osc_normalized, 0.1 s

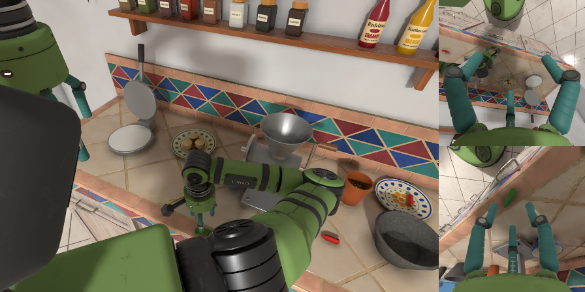R 344 -230 78, 1 -2 -100, 77 64 0, 56. L 285 -23 495, 0 0 -100, 0 100 0, 102. Camera -27 -141 718, 69 -26 -67, -34 -94 1

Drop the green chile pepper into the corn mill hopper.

[0.000, 0.000, 0.000, 0.000, 0.000, 0.000, -0.09, 0.000, 0.000, 0.000, 0.000, 0.000, 0.000, -1.00]
